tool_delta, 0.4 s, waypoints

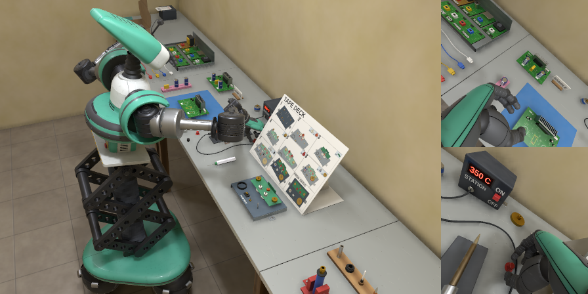R 177 1080 1520, 6 100 1, 97 -7 23, 12, tips 15 27 124, 16 66 125, 6 44 74, -10 40 66, -21 39 59. L -230 896 1925, 60 61 -53, -21 -51 -83, 32, tips 15 -24 124, 24 -70 125, 6 -70 125, -10 -40 66, -21 -39 60. Base. Camera 1096, 1 60 80, 100 -2 0

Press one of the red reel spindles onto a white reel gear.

R500498499500500500494t501504500i500497500m500500500r500500500l500499501 L501499501500500500499t500501500i500500500m500501500r500500499l500500499
